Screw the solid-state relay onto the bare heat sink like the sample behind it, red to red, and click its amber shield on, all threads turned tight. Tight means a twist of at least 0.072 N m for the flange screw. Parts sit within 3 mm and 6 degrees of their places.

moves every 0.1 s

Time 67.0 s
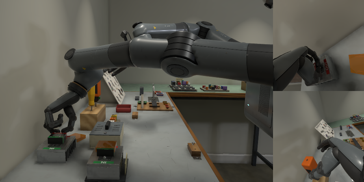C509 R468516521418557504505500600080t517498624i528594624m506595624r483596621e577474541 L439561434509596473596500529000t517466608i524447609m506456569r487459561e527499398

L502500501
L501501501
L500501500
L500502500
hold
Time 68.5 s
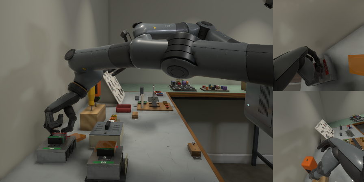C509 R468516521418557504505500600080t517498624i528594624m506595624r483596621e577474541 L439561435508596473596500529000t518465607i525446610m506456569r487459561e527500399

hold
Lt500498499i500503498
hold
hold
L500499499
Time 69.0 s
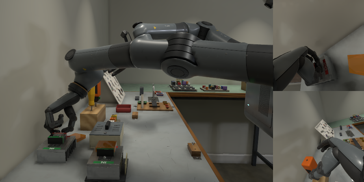C509 R468516521418557504505500600080t517498624i528594624m506595624r483596621e577474541 L439562435508596473596500529000t517465607i525446609m506456569r487459561e527500399

L500498499
L500498498
L501499497
hold
L500500499
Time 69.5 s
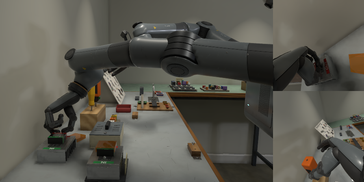C509 R468516521418557504505500600080t517498624i528594624m506595624r483596621e577474541 L439561434508596473596500529000t517465607i525446609m506456569r487459561e527499398

L500501500
L501502500
hold
L500501499
hold
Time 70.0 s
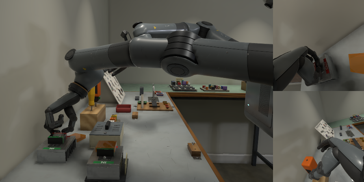C509 R468516521418557504505500600080t517498624i528594624m506595624r483596621e577474541 L439561434508596473596500529000t517465607i525447609m506456569r487459561e527499398

hold
L500499500
L500498500
L498498501
L497499502
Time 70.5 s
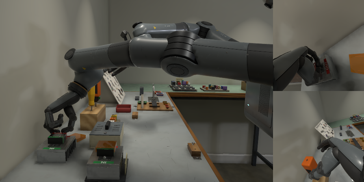C509 R468516521418557504505500600080t517498624i528594624m506595624r483596621e577474541 L439561434508596473596500529000t517465607i525447609m506456569r487459561e527499398

hold
L500501501
L500502500
hold
L500501500
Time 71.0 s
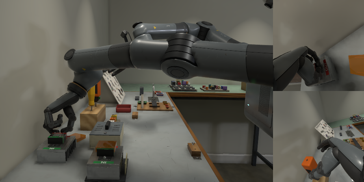C509 R468516521418557504505500600080t517498624i528594624m506595624r483596621e577474541 L438561434508596473596500529000t517465607i525447609m506456569r487459561e527500400

hold
hold
L500501499
hold
hold
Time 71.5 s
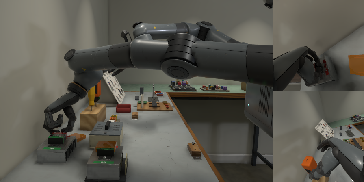C509 R468516521418557504505500600080t517498624i528594624m506595624r483596621e577474541 L438561434508596473596500529000t517465607i525447609m506456569r487459561e527501400

L500499499
L500498499
L501498499
L502499499
L501500499
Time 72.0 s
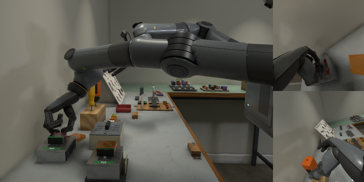C509 R468516521418557504505500600080t517498624i528594624m506595624r483596621e577474541 L439561434509596473596500529000t517465607i525447609m506456569r487459561e527499399

L500501499
hold
L500502500
hold
hold
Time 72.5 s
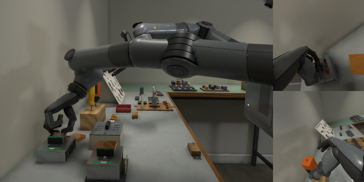C509 R468516521418557504505500600080t517498624i528594624m506595624r483596621e577474541 L439561434508596473596500529000t517465607i525447609m506456569r487459561e527500399

hold
L500499499
L500498499
L501498500
L502499501
